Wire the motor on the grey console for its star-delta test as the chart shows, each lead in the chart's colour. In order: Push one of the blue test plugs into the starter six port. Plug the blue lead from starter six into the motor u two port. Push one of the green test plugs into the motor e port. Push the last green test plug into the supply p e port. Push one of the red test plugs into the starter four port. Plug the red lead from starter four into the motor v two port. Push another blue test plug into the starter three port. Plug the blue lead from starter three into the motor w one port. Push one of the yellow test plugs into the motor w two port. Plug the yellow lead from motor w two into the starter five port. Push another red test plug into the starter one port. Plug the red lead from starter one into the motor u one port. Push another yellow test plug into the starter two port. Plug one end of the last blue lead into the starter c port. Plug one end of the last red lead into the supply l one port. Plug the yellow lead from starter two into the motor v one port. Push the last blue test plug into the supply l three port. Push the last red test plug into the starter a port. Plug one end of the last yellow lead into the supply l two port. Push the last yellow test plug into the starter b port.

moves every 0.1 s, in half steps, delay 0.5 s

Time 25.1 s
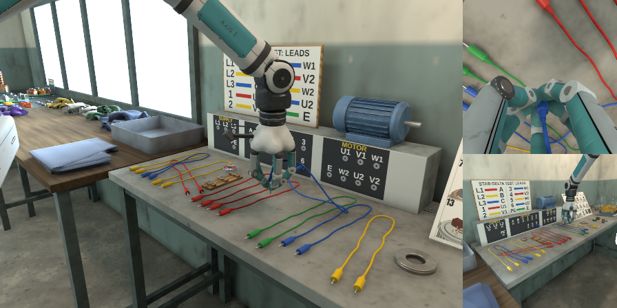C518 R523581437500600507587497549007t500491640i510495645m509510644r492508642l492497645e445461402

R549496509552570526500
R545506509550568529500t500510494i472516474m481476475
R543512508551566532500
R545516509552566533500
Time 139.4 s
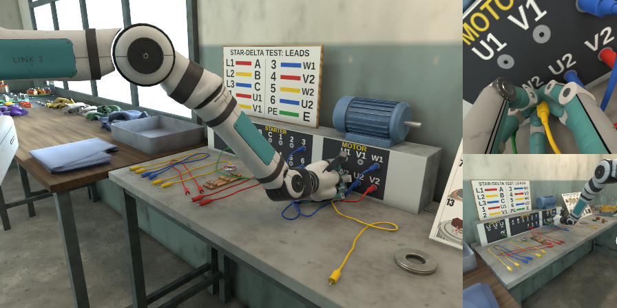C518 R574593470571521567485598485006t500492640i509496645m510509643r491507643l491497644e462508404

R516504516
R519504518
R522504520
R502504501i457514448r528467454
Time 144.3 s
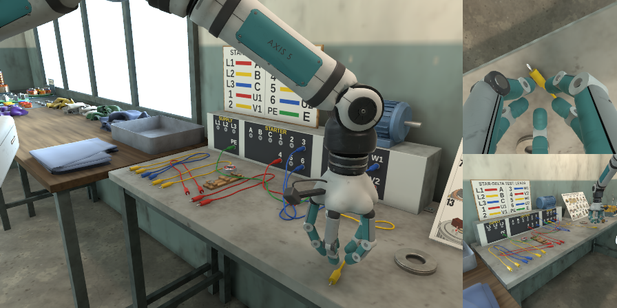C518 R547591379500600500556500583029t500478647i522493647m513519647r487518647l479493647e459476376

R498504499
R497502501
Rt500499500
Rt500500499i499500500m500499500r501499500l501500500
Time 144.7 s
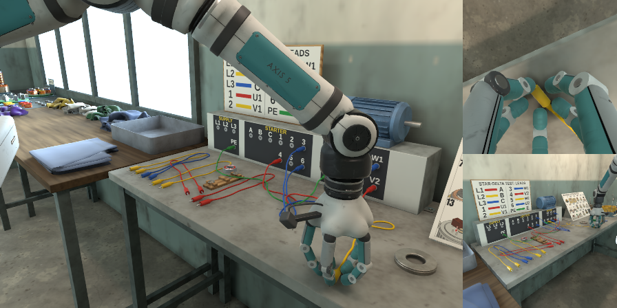C518 R546600377500600500555500583030t500478647i522493647m513519647r487518647l479493647e461480376

R497498501t500504500i496501500m497496500r503496500l504501500
R497490501t500502501i495501500m497495500r504495500l505502500
R498484499t500498501i495502500m496495500r504495500l506502500
R498484499t500497500i495502500m499500499r501499499l506502500
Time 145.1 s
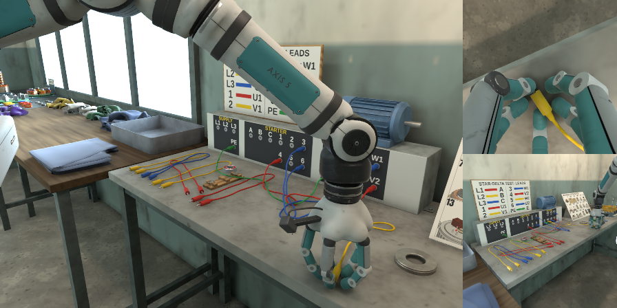C518 R546601377500600500555500583029t500478647i522493647m513519647r487518647l479493647e461481376

R498488499i495502500l506502500
R497492501i494502500l506502499
Ri494502499l506502499
Rt500502499i497501498m498498499r502498499l503501498
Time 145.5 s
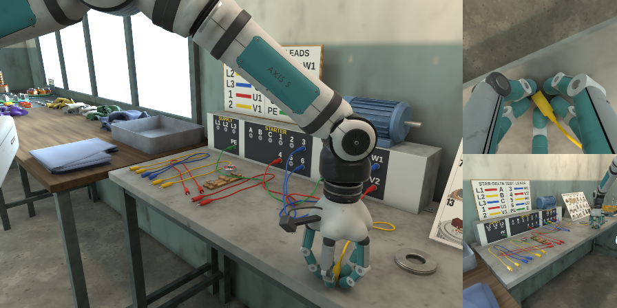C518 R546600377500600500555500583024t500480647i519494647m512516647r488516648l481494647e461480376

Rt500503499i496501497m497497498r503496498l504501497
hold
hold
R503496507m498498499l504501498
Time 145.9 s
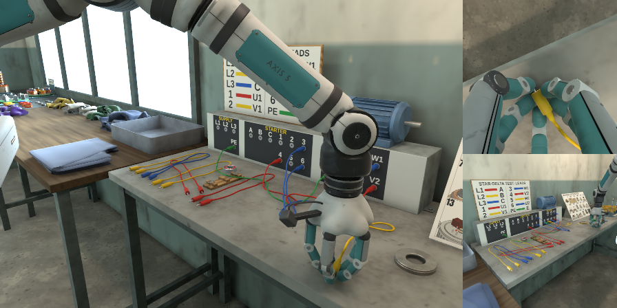C518 R546598377500600500555500583026t500477647i514496647m512516647r488515647l487496648e460479376

R508496513t500503498i492502495m495494497r506494496l509503495
R509496516t500508496i485504491m491489493r509489492l515505491
R507496512t500511494i481506487m488485489r512485489l520506487
R503496507i481506488
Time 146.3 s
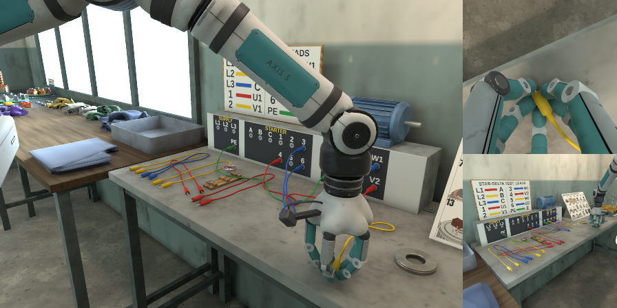C518 R545598377500600500555500583022t500480646i513496647m512515646r489514647l488496647e460479376

Ri480505487m489489491r511488490l520505487
Rt500504498i481504488m494492494r507491493l521507485
Ri480501488m496494496r506493495l519504487
Rt500506497r505493495
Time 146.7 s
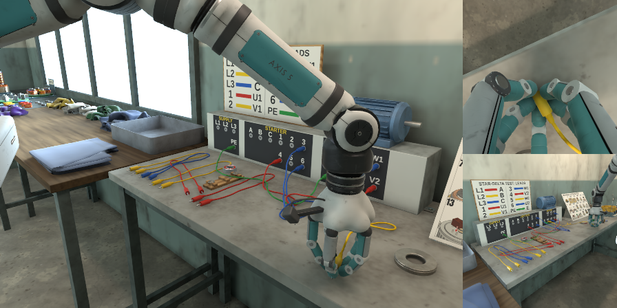C518 R547598380500600500555500583018t500482645i513497646m511513645r490511645l489497646e461480377

Rt500513493i470504478m488484486r513483485l529508477
Rt500517489i466506472m486480481r515480479l533510471
Rm486480481r515480479l533511470
Ri466505472l533511471
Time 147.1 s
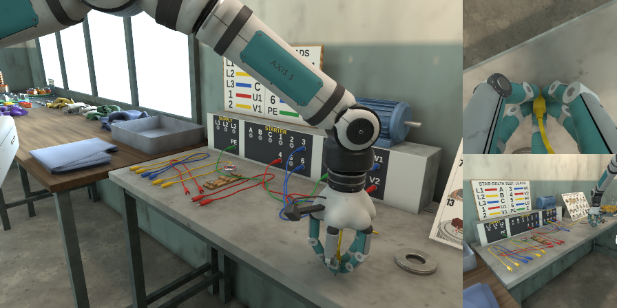C518 R548597381500600500555500583007t500485643i512499646m506508642r494507643l489497646e461481377

R499486502
R502466504
R503454507
R501452506
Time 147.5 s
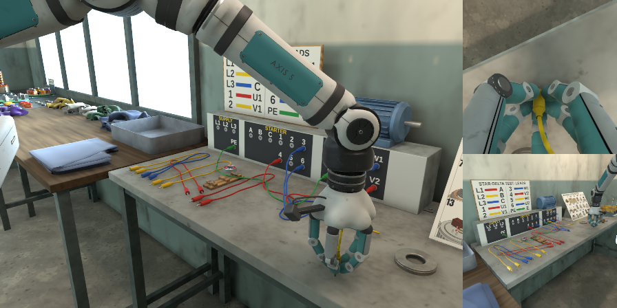C518 R548598381500600500555500583006t500485644i512499646m505508642r495506642l490497646e461481377

R501466503
R499484502l532512472
hold
hold
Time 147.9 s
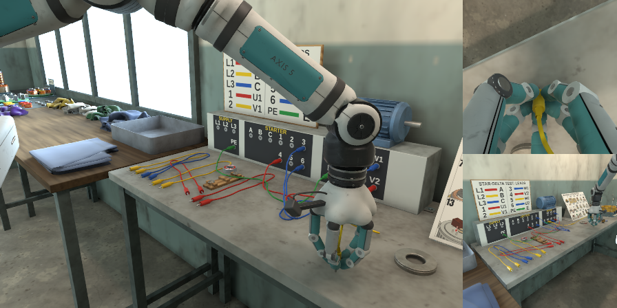C518 R548594381500600500555500583006t500485644i512499646m505507641r495506642l490497646e460479378

hold
R498498499i465504472r515481481l532513471
hold
hold
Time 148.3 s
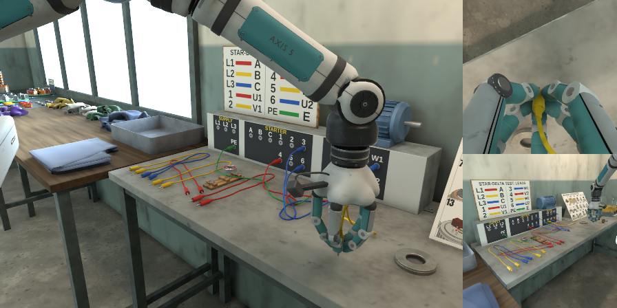C518 R549588382500600500555500583006t500485644i512499646m505507641r495506641l490497646e459476378

hold
hold
R496478517499494497500
R493456539498484492500
R489438565497466483500
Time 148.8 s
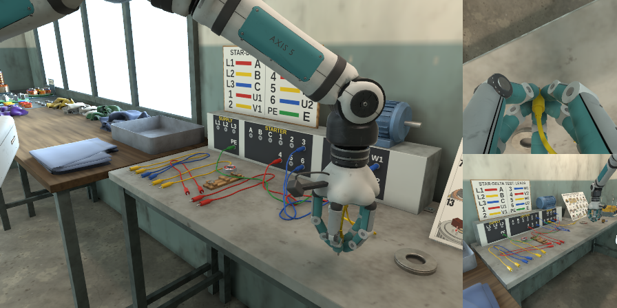C518 R549588382500600500555500583006t500485644i512498646m505507641r495506642l490497646e459476378

R486432585495448475500
R482440601493432468500
R478458611492422466500i465503471l532513471
R476480612489416463500
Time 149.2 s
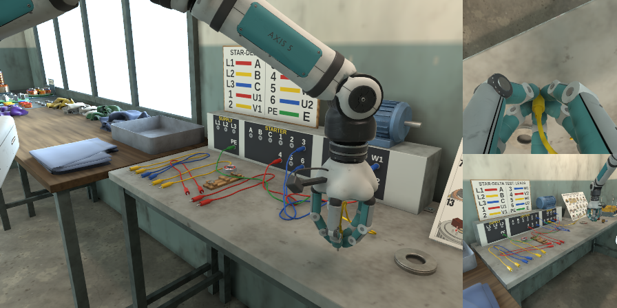C518 R548585385502600500552499585006t500485644i512498646m506507641r495506642l490497646e458474379

R479496609486416461500
R479506605484416460500
R478510599484418460500
R479512590484426460500
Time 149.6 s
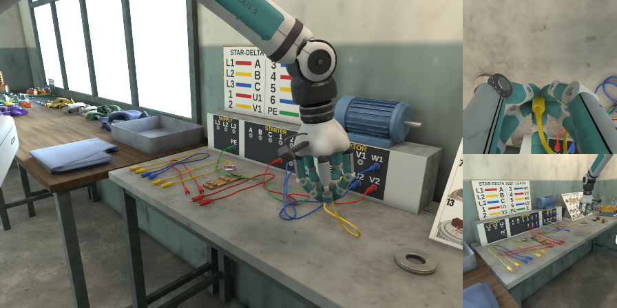C518 R546572404522598501511497599005t500485644i512498646m506507641r495506642l490497646e448459386

R482510582486436461500
R484510576486442464500t500516490l532514471
R484510569486448464500
R484510566486452464500
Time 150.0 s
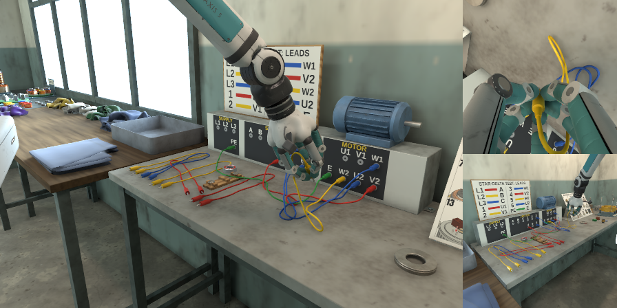C518 R542571429546588512450514586005t500485644i512498646m506507641r495506642l490497646e439451395

R485510572486450461500
R483514592484444453500t500519488i467509473m486481482l533510472
R483524607484440443500
R488534613486444442500
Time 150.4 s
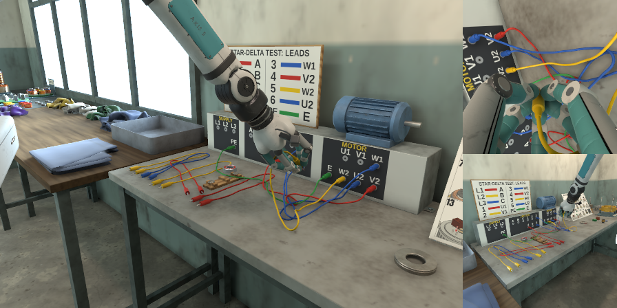C518 R539573447560575528424541551005t500485644i512498646m506507641r495506642l490497646e438452400

R496546609490450444500
R504558600494462452500
R510560584499474463500
R510550563499486480500
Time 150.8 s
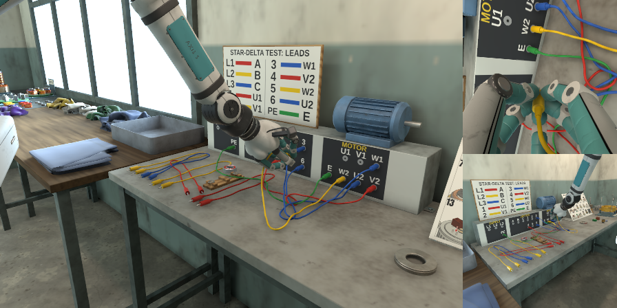C518 R536576467567558546430570514005t500485644i512499646m505507641r495506642l490497646e439457407

R509536540
R506516516
hold
hold
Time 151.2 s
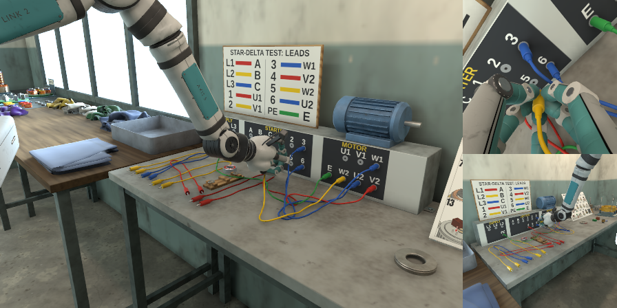C518 R536587491567536565462592489005t500485644i512499646m505507641r495506642l490497646e446476418

hold
hold
R502498497
hold
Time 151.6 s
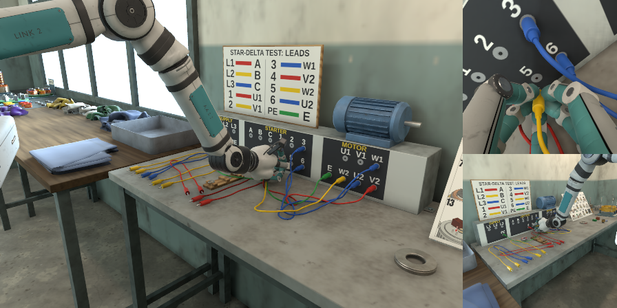C518 R537594499566532567468594487005t500485644i512499646m505507641r495506642l490497646e448489423

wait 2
R501496498
R503494502
R507494505
R507494505
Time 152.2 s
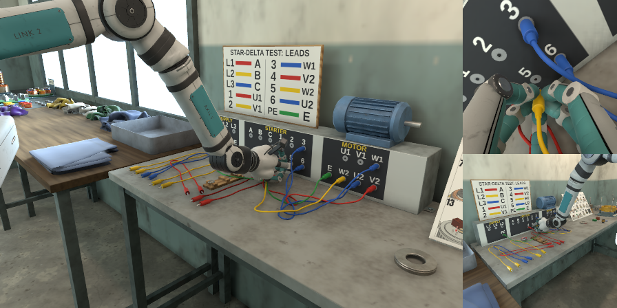C518 R538594498566533567467594487005t500485644i512499646m505507641r495506642l490497646e449489423

R507494505501500498500
R505496506
R505498506
R505498503
R505496503
